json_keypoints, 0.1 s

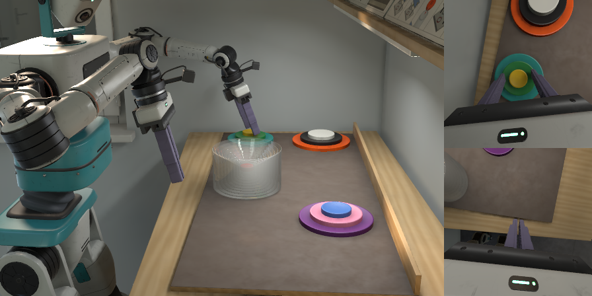R 375 -240 171, 25 0 -97, 1 -100 0, 5. L 491 500 57, 32 13 -94, 37 -93 0, 73. Base. Camera 597 -1339 603, -11 94 -32, 99 11 -2
{"right": {"points": [345.8, -240.5, 287.1, 375.4, -227.2, 170.8, 375.6, -252.6, 170.8]}, "left": {"points": [452.8, 484.5, 169.5, 508.2, 456.5, 56.9, 474.3, 542.9, 56.9]}, "base": [0.0, 0.0, 0.000]}

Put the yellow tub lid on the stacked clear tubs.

{"right": {"points": [345.8, -240.5, 287.1, 375.3, -226.1, 170.8, 375.6, -253.8, 170.7]}, "left": {"points": [452.8, 484.4, 169.5, 503.4, 469.0, 56.8, 479.3, 530.3, 56.9]}}
